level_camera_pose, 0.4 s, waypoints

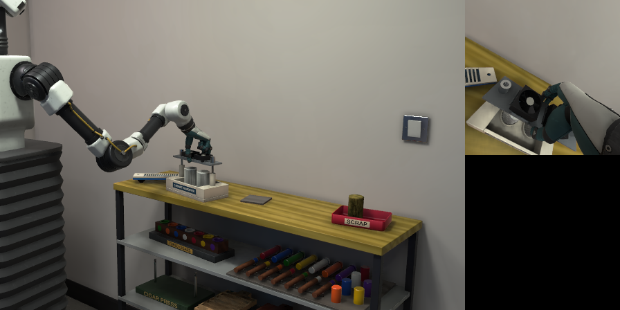R -132 423 2136, 0 100 2, 74 -1 67, 56, tips 15 11 124, 23 82 125, 6 82 125, -10 42 56, -22 42 51. Base. Camera 567, 0 19 98, 100 -2 0
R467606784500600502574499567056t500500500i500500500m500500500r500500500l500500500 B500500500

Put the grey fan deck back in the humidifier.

R467610784500600502574498567042t501520497i499488499m500491498l501500500
